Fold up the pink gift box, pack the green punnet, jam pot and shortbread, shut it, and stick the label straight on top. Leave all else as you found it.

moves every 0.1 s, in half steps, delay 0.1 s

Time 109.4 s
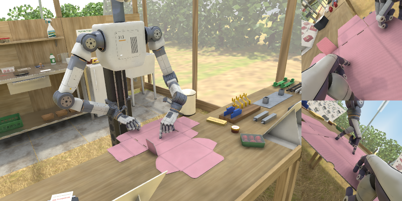C522 R467672545539588473573453451024t516520606i516574608m506543574r490540566l478539560e373602524 L515667529500600500571500570073t515513622i515395624m507457574r490460566l479461559e529610623

R515440478506500508500t501500500
R527432461508500514500e495482462 Lt493493501
R539434447512500518500e507482452 Lt495493501
R550448435515500520500t500502499e521488449 Lt497493501
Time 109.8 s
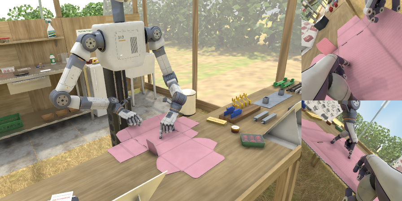C522 R470661541533592477576460449026t517518607i516574608m506543574r490540566l478539560e371599519 L515667528500600500571500571073t515514622i514395624m507457574r490460566l479461559e529611623

R556464426515500520500t499502498e533490447 Lt497494501
R556484424510500516500t499503498e541494451 Li503500500
R552502429t499503499e539496461 Lt497495500
R546516437 Li504500500
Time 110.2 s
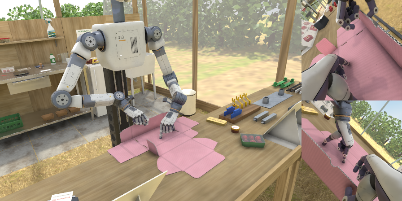C522 R479655528522596485580474446025t518519606i516574608m506543574r490540566l478539560e376596509 L515667528500600500571500571072t515513622i514395624m507457574r490460566l479461559e529611623

R539526445
R527524459
hold
R490498496
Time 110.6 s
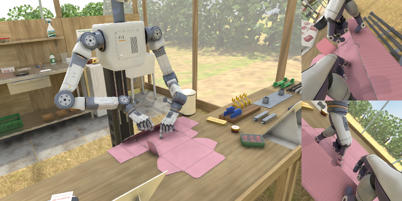C522 R485658520522597486580474446025t518519606i516574608m506543574r490540566l478539560e382597506 L515667528500600500571500571073t516513621i515395624m507457574r490460566l479461559e529611623

R460484509 Li504500500
R432482518t498502500
R417488520e436464502
R410498516
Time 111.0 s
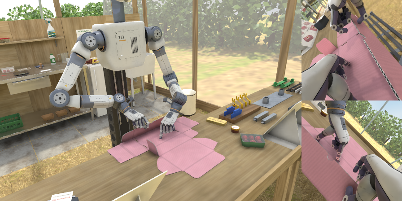C522 R476655522522597485580474446023t517521606i516574608m506543574r490540566l478539560e376594506 L515667528500600500571500571073t516513621i515395624m507457574r490460566l479461559e529611623

R408508513t499500500
R426512508t499500500 Li504499499
R462508503t500499501
Li504498499
